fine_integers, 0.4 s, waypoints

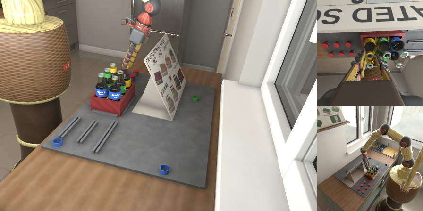R 498 1 201, -34 3 -94, -10 -100 0, 30. Base. Camera 747 -1034 649, -7 84 -53, 99 14 9
49758,92,20112,-30756,1493,5470,2978,0,0,0

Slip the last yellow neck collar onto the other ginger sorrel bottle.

48838,215,19947,-31326,1527,923,2535,33,-31,5
